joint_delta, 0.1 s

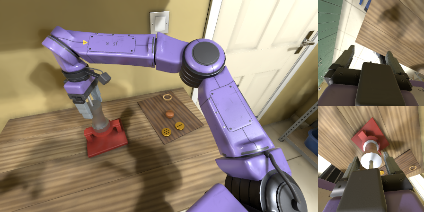R joints 121 17 71 73 85 111 145, 546 -59 191, 0 0 -100, 77 -64 0, 73. L joints 161 -16 -38 103 51 -87 -16, 439 390 216, 0 0 -100, 0 -100 0, 94. Torso joints 641. Base. Head -35 44. Camera 118 -47 541, 59 -41 -70, -57 -82 0

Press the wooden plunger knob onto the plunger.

R506497500492501509490500 B500500500
